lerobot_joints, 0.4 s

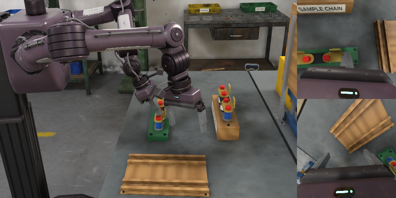R joints 123 54 -125 90 -76 11 79, 552 -368 180, 16 -4 -99, -69 71 -14, 110. L joints 101 1 -108 96 -65 -18 -13, 488 -103 98, 44 -14 -88, -30 -95 0, 0. Torso joints 713. Base. Camera 387 -1262 684, 5 91 -41, 100 -7 -4
{"right_j1.pos": 123.2, "right_j2.pos": 54.4, "right_j3.pos": -125.2, "right_j4.pos": 90.0, "right_j5.pos": -75.9, "right_j6.pos": 11.2, "right_j7.pos": 78.5, "right_grip.pos": 100, "left_j1.pos": 101.3, "left_j2.pos": 0.6, "left_j3.pos": -108.0, "left_j4.pos": 95.7, "left_j5.pos": -65.0, "left_j6.pos": -18.0, "left_j7.pos": -13.2, "left_grip.pos": 0, "t1.pos": 713.5, "forward.pos": 0.0, "left.pos": 0.0, "turn_left.pos": 0.0}

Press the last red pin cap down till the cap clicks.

{"right_j1.pos": 123.3, "right_j2.pos": 54.5, "right_j3.pos": -125.1, "right_j4.pos": 90.3, "right_j5.pos": -75.8, "right_j6.pos": 11.1, "right_j7.pos": 78.6, "right_grip.pos": 100, "left_j1.pos": 101.4, "left_j2.pos": 0.8, "left_j3.pos": -107.5, "left_j4.pos": 96.0, "left_j5.pos": -65.5, "left_j6.pos": -17.8, "left_j7.pos": -13.1, "left_grip.pos": 0, "t1.pos": 714.4, "forward.pos": -0.1, "left.pos": 0.1, "turn_left.pos": 0.0}
